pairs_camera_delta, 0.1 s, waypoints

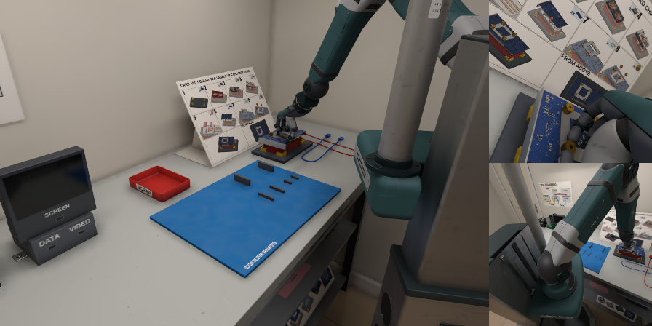R 144 -87 1148, -2 90 44, -49 -39 78, 6, tips 18 32 106, 19 61 109, 7 44 70. Base. Camera 478, 2 -90 -43

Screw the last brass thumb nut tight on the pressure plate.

position x=+0 y=+0 z=+0 rotation rx=-0.6 ry=+0.0 rz=-0.4 grip=-6 thumb thumb_x=-9 thumb_y=+4 thumb_z=+0 index index_x=+7 index_y=-6 index_z=+0 middle middle_x=+0 middle_y=+0 middle_z=-1
